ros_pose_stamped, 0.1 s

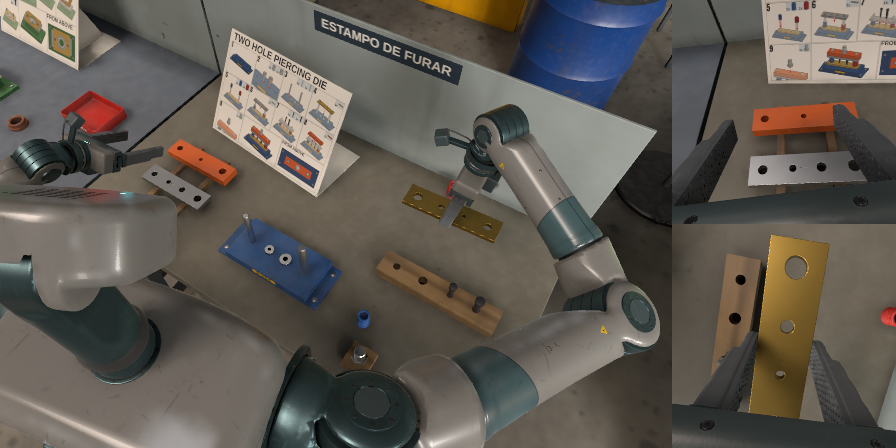R 617 -272 217, 3 13 -99, 98 -18 0, 54. L 568 476 206, 81 -12 -57, -15 -99 0, 100. Base. Camera -22 -252 1051, 52 20 -83, 34 -94 -1
right_pose: {position: {x: 0.6175, y: -0.2721, z: 0.2168}, orientation: {x: -0.768, y: -0.637, z: -0.052, w: 0.041}}
right_gripper: {position: 0.0537}
left_pose: {position: {x: 0.5677, y: 0.4763, z: 0.2065}, orientation: {x: 0.883, y: -0.067, z: 0.463, w: 0.035}}
left_gripper: {position: 0.1004}
base: {forward: 0.0000, left: 0.0000, turn_left: 0.000}

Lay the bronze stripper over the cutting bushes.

right_pose: {position: {x: 0.6031, y: -0.2332, z: 0.2200}, orientation: {x: -0.666, y: -0.743, z: -0.045, w: 0.049}}
right_gripper: {position: 0.0395}
left_pose: {position: {x: 0.5673, y: 0.4764, z: 0.2065}, orientation: {x: 0.883, y: -0.067, z: 0.463, w: 0.036}}
base: {forward: 0.0001, left: 0.0000, turn_left: 0.000}
